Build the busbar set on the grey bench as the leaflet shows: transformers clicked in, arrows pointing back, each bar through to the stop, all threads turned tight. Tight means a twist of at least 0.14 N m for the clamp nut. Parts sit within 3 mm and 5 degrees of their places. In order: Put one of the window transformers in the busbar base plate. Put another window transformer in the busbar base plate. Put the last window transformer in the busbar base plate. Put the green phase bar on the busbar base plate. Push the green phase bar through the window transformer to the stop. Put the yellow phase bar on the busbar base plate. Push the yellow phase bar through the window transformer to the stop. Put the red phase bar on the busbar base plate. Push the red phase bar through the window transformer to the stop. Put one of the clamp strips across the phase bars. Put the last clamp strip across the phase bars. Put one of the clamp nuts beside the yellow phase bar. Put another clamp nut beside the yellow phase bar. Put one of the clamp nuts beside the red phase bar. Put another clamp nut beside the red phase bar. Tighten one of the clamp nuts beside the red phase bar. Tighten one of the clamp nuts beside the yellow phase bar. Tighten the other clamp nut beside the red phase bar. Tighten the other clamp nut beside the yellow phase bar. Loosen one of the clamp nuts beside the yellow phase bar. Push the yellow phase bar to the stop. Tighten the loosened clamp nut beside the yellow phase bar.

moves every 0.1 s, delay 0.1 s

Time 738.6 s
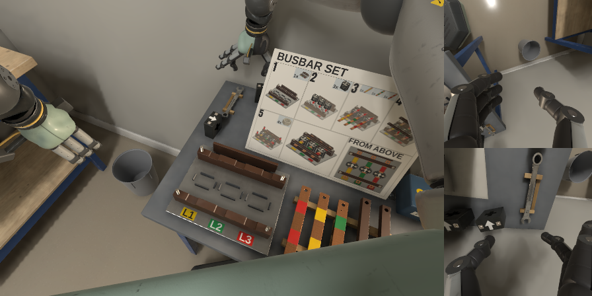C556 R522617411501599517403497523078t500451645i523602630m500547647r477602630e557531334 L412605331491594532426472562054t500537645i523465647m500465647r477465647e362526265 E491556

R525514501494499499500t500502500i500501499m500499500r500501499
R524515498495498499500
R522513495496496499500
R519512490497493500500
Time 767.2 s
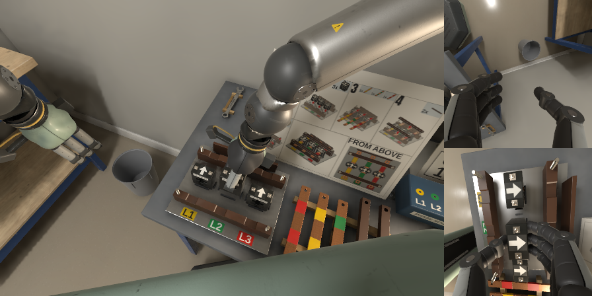C556 R505625315481598498537509592026t500478643i523521646m500521646r477521646e581512323 L412606331491594532426472562054t500537645i523465647m500465647r477465647e362526265 E491556

R501502499500500500500
hold
R501498499
R501498499501500500500
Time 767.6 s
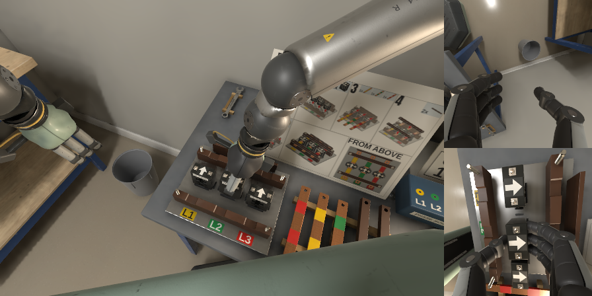C556 R505628315481598497537510592026t500478643i523521646m500521646r477521646e580514324 L412606331491594532426472562054t500537645i523465647m500465647r477465647e361526265 E491556

R499500499503500499500
R497501499505501498500e481492501
R497501498504501498500
R499501498502500499500
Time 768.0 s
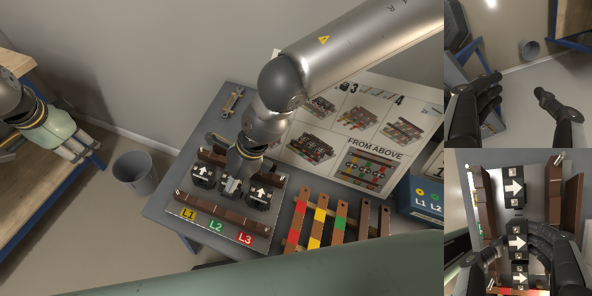C556 R504628315482598502538505593026t500478643i523521646m500521646r477521646e576512324 L412606331491594532427472562054t500537645i523465647m500465647r477465647e361526265 E491556

R501503499 L501499499
R502504500
R502504500
R501504499
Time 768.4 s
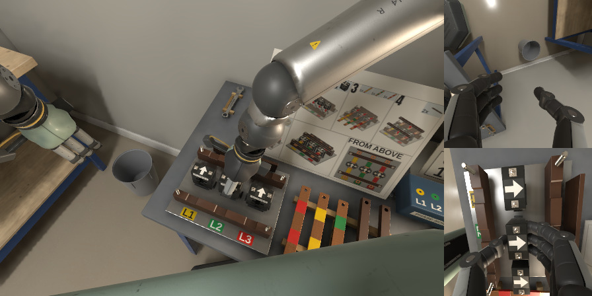C556 R504629315483598503538503593026t500478643i523521646m500521646r477521646e574512325 L412606331491594532426472562054t500537645i523465647m500465647r477465647e361526265 E491556

R500504498
R500503499
R501505499
R501507499
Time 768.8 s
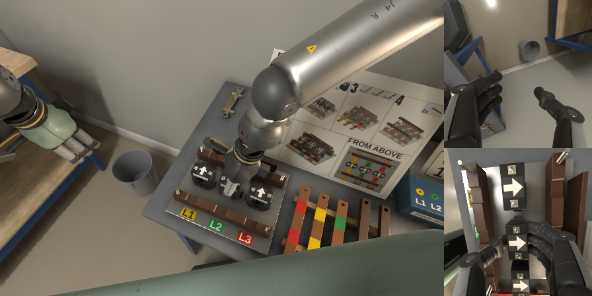C556 R504631315483598503538503593026t500478643i523521646m500521646r477521646e574514326 L412606331491594532426472562054t500537645i523465647m500465647r477465647e361526265 E491556

R501509499e500512505
R501510499t500533483i500481493m500480493r500481493e502518507
R501512499e500519507
R501514499e500518507
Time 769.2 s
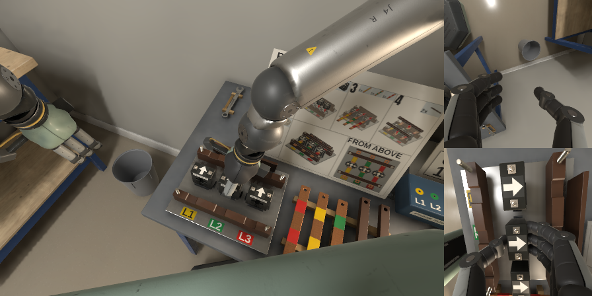C556 R504632316483598504538503593025t500478643i523521646m500521646r477521646e575516327 L412606332491594532426472562054t500537645i523465647m500465647r477465647e361526266 E491556

R501499500500500500500e501501500
Re499497499
hold
hold
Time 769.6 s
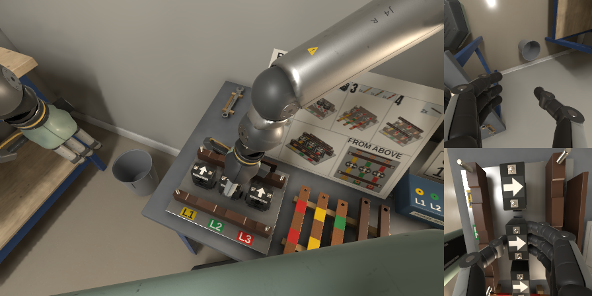C556 R504631315483598504537503593026t500478643i523521646m500521646r477521646e575517327 L412606332491594532426472562054t500537645i523465647m500465647r477465647e361526266 E491556

hold
hold
R500501499499500500500t500526488i500485495m500485495r500486495
R500500499t500509497i500495499m500495499r500495499
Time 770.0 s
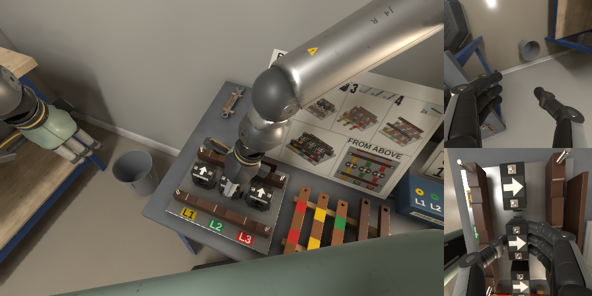C556 R504631315483598504537503593026t500478643i523521646m500521646r477521646e575517327 L412606331491594532426472562054t500537645i523465647m500465647r477465647e361526266 E491556

Rt500501500i500499500m500499500r500499500
R501497499t500501500i500499500m500499500r500499500
R501483499
R503469500500503500500
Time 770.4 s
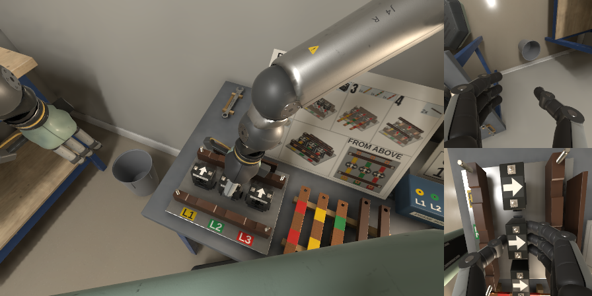C556 R504631315483598503538504593029t500475644i523523647m500523647r477522646e576517326 L412606331491594532426472562054t500537645i523465647m500465647r477465647e361526265 E491556

R509470502497517500500e517481485
R515481504494533500500i500500499m500500499r500499500e519490488
R517490506492544500500t500500501i500501500m500501500r500501500e520499492
R518495507491548500500t500499501m500502500e519503494
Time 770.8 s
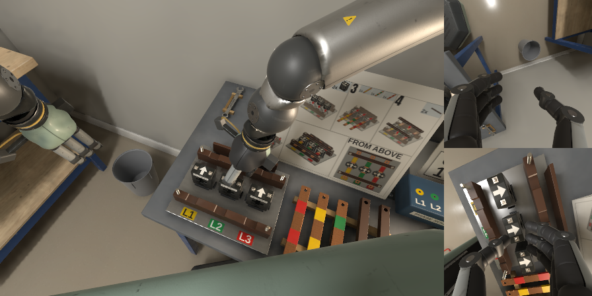C556 R508620317484599504566508575026t500478643i523521646m500521646r477521646e582510321 L412606331491594532426472562054t500537645i523465647m500465647r477465647e361526266 E491556

R518497507491550500500t500498501e519504494
R518497506492549500500i500501501e518504493
R518496506493549500500r500501500e517504493
R518496506493550500500e517504493
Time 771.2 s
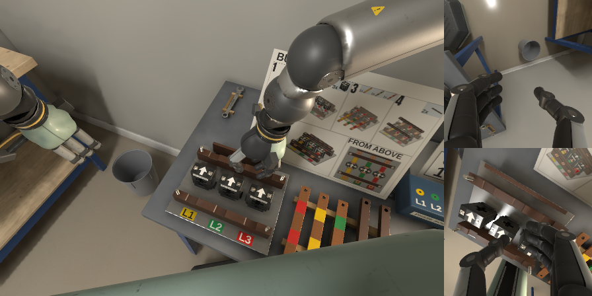C556 R515618320485599503599514510029t500476644i523523647m500523646r477522646e591511318 L412606331491594532426472562054t500537645i523465647m500465647r477465647e361526265 E491556

R518496506493550500500e516504493
R518497506493549500500e515504493
R518496507493550499500e514504493
R518496507493550499500e513504493
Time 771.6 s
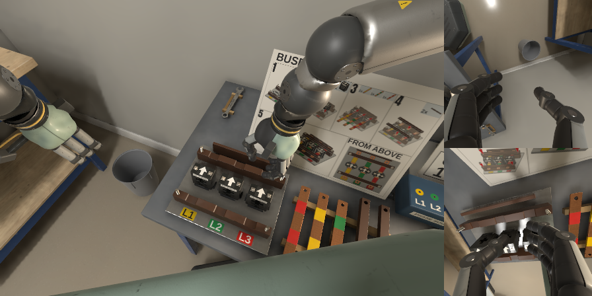C556 R524617323488599503572511431029t500476644i523523647m500523646r477523646e600513313 L412606331491594532426472562054t500537645i523465647m500465647r477465647e361526265 E491556

R518496506493549499500e513504493
R518496506494550500500e513504492
R518496506494550499500e512504493
R517496507494550499500e510504494
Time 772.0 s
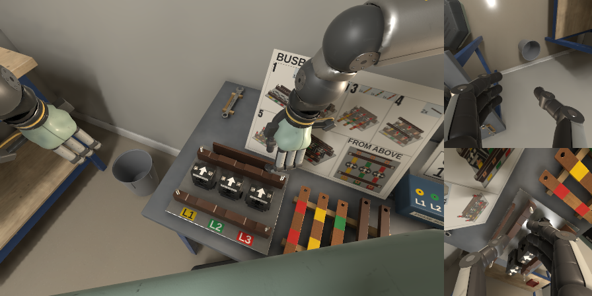C556 R531615326489599502515504401029t500476644i523523647m500523646r477523646e605515310 L412606331491594532427472562054t500537645i523465647m500465647r477465647e361526265 E491556

R517496507495550499500e510504493
R518497506495550499500e510504493
R518496506495550499500e509505494
R517496506495549499500e508504494
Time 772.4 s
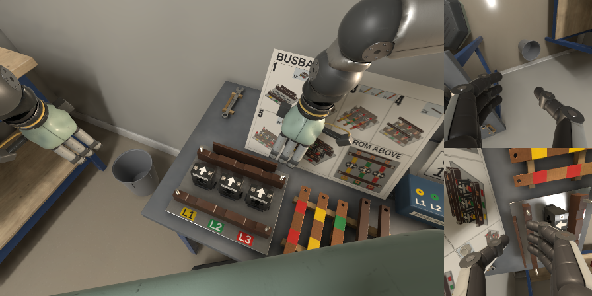C556 R538614329492600501443496418029t500476644i523523647m500523646r477523646e610517307 L412606331491594532426472562054t500537645i523465647m500465647r477465647e361526265 E491556

R516497506496546499500
R515497506496543498500
R511497503497532499500
R507498502498520499500
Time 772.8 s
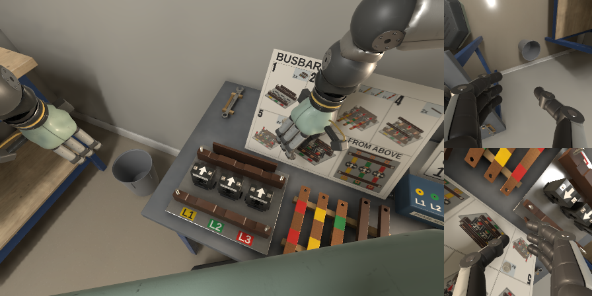C556 R546613332494600500403494475029t500476644i523523647m500523646r477523646e615519303 L412606331491594532427472562054t500537645i523465647m500465647r477465647e361526265 E491556

R504498501499512499500
R503499500500507499500
R502499499500504500500
hold
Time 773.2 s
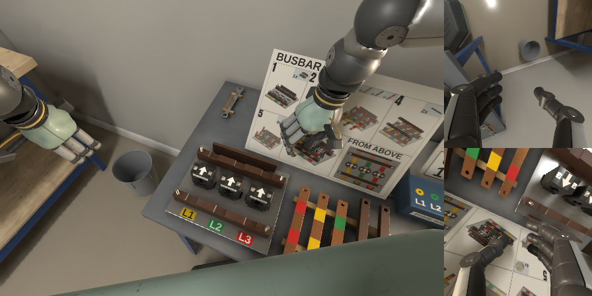C556 R547612332495600499401495488029t500476644i523523647m500523646r477523646e615520303 L412606331491594532426472562054t500537645i523465647m500465647r477465647e361526265 E491556

hold
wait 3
R499500499
hold
hold
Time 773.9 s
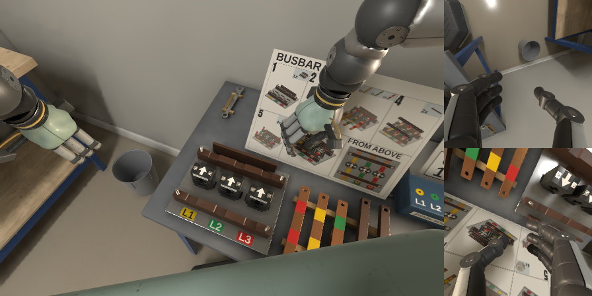C556 R547612332495600499401495488029t500476644i523523647m500523646r477523646e615520303 L412606331491594532427472562054t500537645i523465647m500465647r477465647e361526265 E491556

hold
R500499498 B499501497
B496505487
B492511473
B488517459
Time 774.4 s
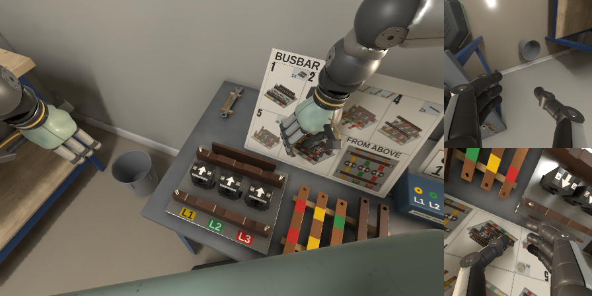C556 R547612332495600499401495488029t500476644i523523647m500523646r477523646e615520303 L412606331491594532427472562054t500537645i523465647m500465647r477465647e361526265 E491556

B484522448
B482525438
B480528430
B479530427
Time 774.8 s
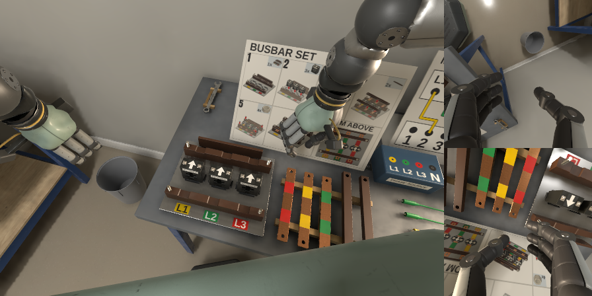C556 R547612332495600499401495488029t500476644i523523647m500523646r477523646e615520303 L412606331491594532427472562054t500537645i523465647m500465647r477465647e361526265 E491556

B479531427
B480530428
B482527434
B484523442
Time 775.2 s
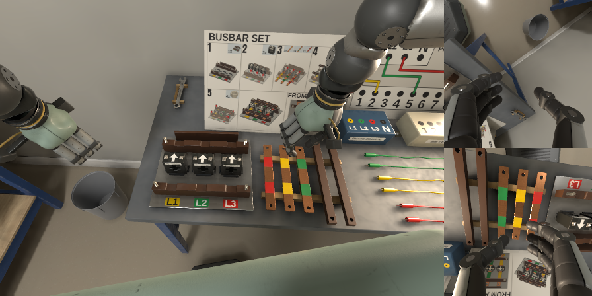C556 R547612332495600499401495488029t500476644i523523647m500523646r477523646e615520304 L412606331491594532427472562054t500537645i523465647m500465647r477465647e361526266 E491556

B487519453
B490514465
B494508479
hold
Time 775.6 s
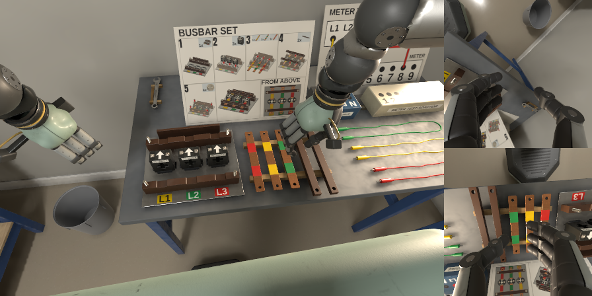C556 R547612333495600500401495488029t500476644i523523647m500523646r477523646e615520304 L412606332491594532426472562054t500537645i523465647m500465647r477465647e361526266 E491556

R501500500
hold
hold
hold
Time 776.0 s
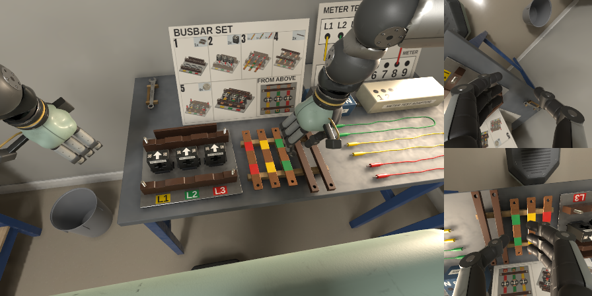C556 R547613333495600499401495488029t500476644i523523647m500523646r477523646e615520303 L412606331491594532427472562054t500537645i523465647m500465647r477465647e361526265 E491556

hold
hold
hold
R499514508
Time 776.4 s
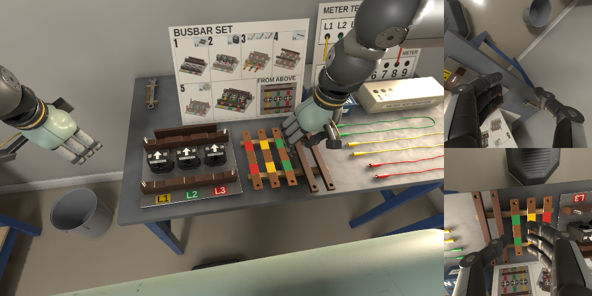C556 R547612332495600500401495488029t500476644i523523647m500523646r477523646e615520303 L412606331491594532427472562054t500537645i523465647m500465647r477465647e361526266 E491556

R498529516
R497537521
R496537522
R497529516e493521515
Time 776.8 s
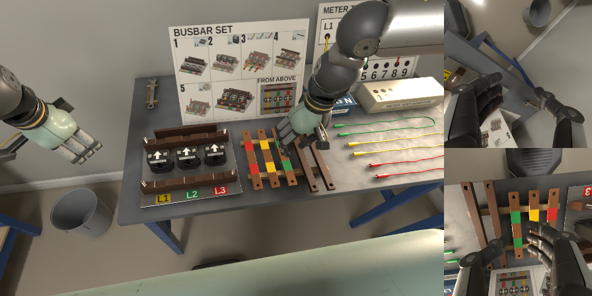C556 R546623339495600499401495488029t500476644i523523647m500523646r477523646e612524309 L412606331491594532427472562054t500537645i523465647m500465647r477465647e361526266 E491556

R499518509
R500508504
R500501500
hold
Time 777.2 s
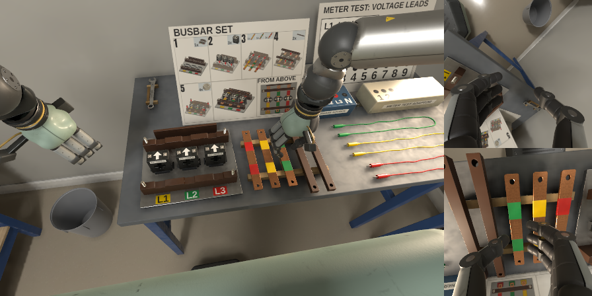C556 R545632344495600499401495488029t500476644i523523647m500523646r477523646e609530313 L412606331491594532427472562054t500537645i523465647m500465647r477465647e361526265 E491556

hold
R501507496
R501515494500500501500
R501517494
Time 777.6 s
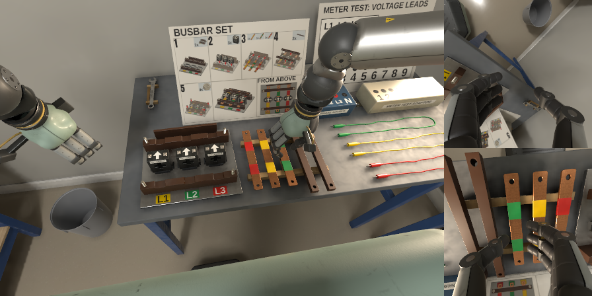C556 R545633343495600499401495488029t500476644i523523647m500523646r477523646e609531314 L412606331491594532426472562054t500537645i523465647m500465647r477465647e361526265 E491556

R501514496
R501512497
R500510499
R500505499
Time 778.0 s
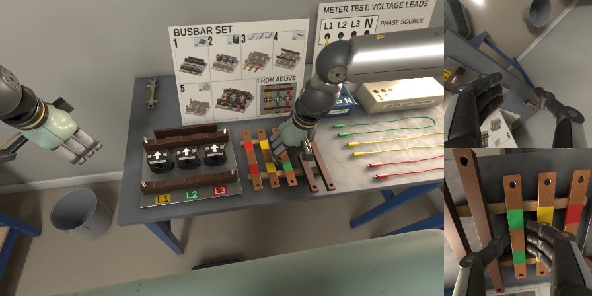C556 R545640342494600499401494488029t500476644i523523647m500523646r477523646e610535314 L412606331491594532427472562054t500537645i523465647m500465647r477465647e361526265 E491556

R500501499
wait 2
Rt500502500i500496499m500497500r500497500
Rt500504500i500494499m500496500r500496500
Rm500496500r500496500
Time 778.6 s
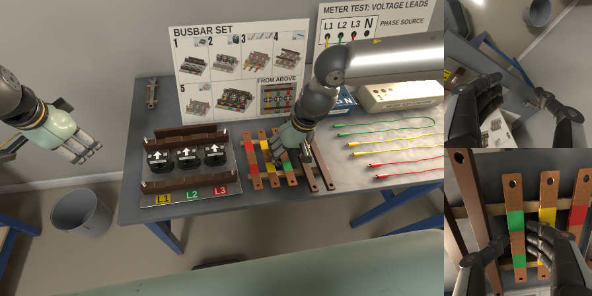C556 R545642342494600499401494488028t500476644i523522647m500522646r477522646e609535315 L412606331491594532427472562054t500537645i523465647m500465647r477465647e361526265 E491556

Rt500504500i500496500m500496500r500496500
Rt500498500i500501500m500496500r500496500
Rt500500501i500501500m500501500r500501500
Rt500507498i500497499m500498499r500498499
Rt500515495i500493498m500495498r500495498
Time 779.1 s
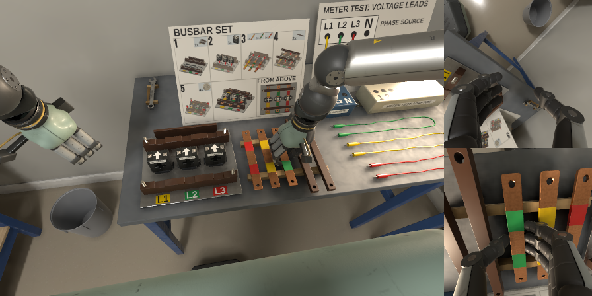C556 R545642342494600499401494488024t500477645i523519646m500519647r477519646e609535315 L412606331491594532427472562054t500537645i523465647m500465647r477465647e361526265 E491556

Rt500519492i500490497m500491497r500491497
Rt500517493m500490497
Ri500490497r500490497
hold
R500494499
R499484498
R492475494
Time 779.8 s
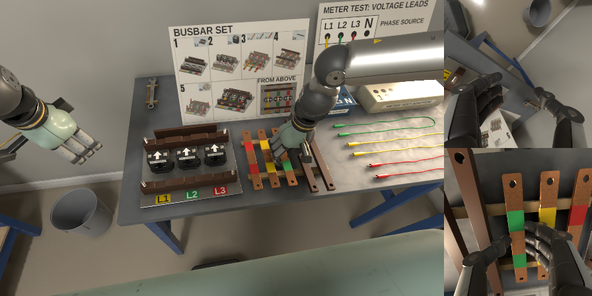C556 R545640342494600499401494488020t500481644i523518646m500518646r477518646e610534314 L412606331491594532427472562054t500537645i523465647m500465647r477465647e361526265 E491556

R482470488e489481503
R472470482500499499500
R465470478
R462475476
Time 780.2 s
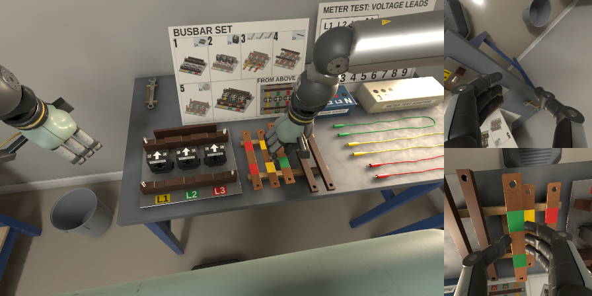C556 R538630337494600499401494487020t500481644i523518646m500518646r477518646e606528315 L412606331491594532427472562054t500537645i523465647m500465647r477465647e361526265 E491556

R460481474
R458488472500499501500e463487516
R457494472
R457498472499499500500
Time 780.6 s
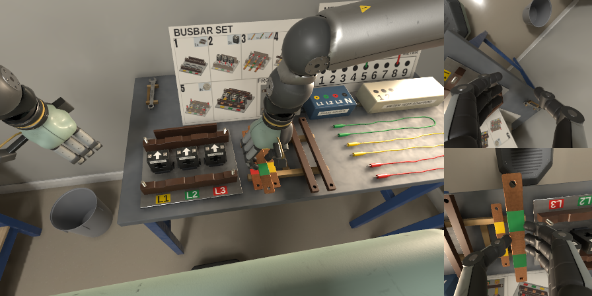C556 R518621325494600500401494486020t500481644i523518646m500518646r477518646e588521324 L412606331491594532427472562054t500537645i523465647m500465647r477465647e361526265 E491556

R457500472
R456500472
R456500472e447496509
R458500472500499501500
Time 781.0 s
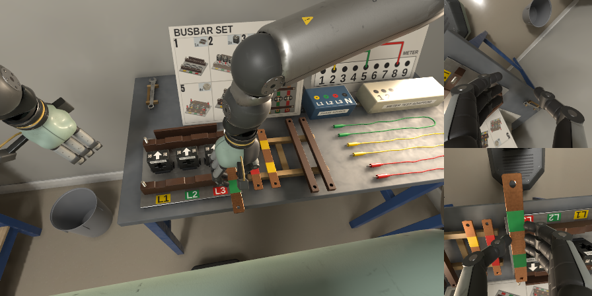C556 R501622315495600499401495486020t500481644i523518646m500518646r477518646e572520329 L412606331491594532426472562054t500537645i523465647m500465647r477465647e361526265 E491556

R458500471
R463507475
R473520482
R484525489
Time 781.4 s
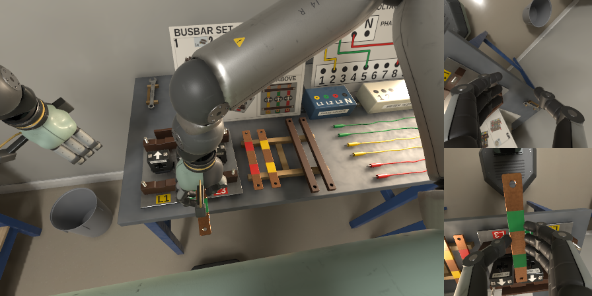C556 R483624304495600499401495485020t500481644i523518646m500518646r477518646e549521331 L412606331491594532426472562054t500537645i523465647m500465647r477465647e362526266 E491556

R494522495
R500514498e493508501
R501505499
hold
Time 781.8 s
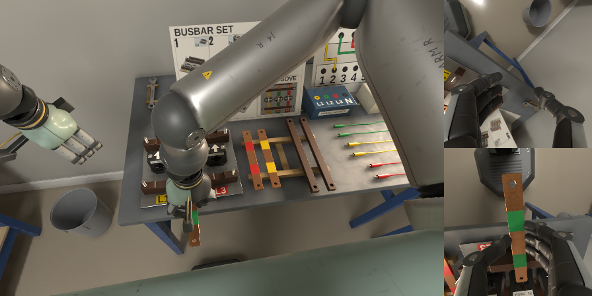C556 R479633301494600499401494485020t500481644i523518646m500518646r477518646e541527332 L412606331491594532427472562054t500537645i523465647m500465647r477465647e362526265 E491556

hold
hold
hold
hold
R503499500
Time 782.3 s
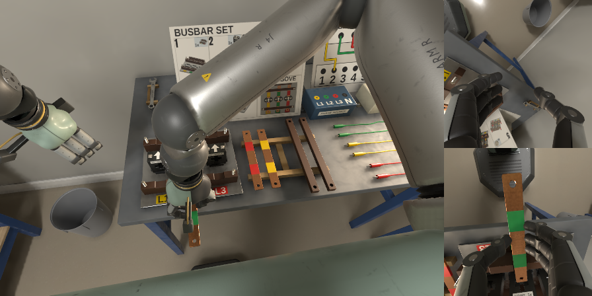C556 R478633301494600499401494485020t500481644i523518646m500518646r477518646e541527332 L412606331491594532426472562054t500537645i523465647m500465647r477465647e362526265 E491556

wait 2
R501498499
hold
R501499500
R500502504501500500500
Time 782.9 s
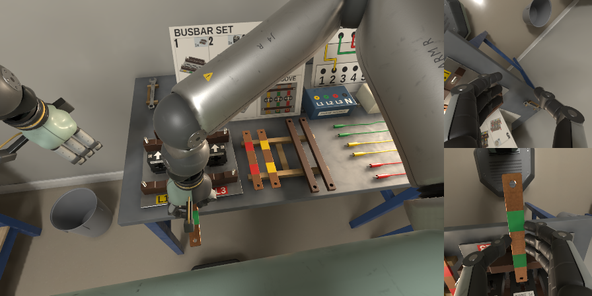C556 R479633301494600499401494485020t500481644i523518646m500518646r477518646e542527332 L412606331491594532426472562054t500537645i523465647m500465647r477465647e362526265 E491556

R498504508502500500500
R498503511
R498501512
R499500512
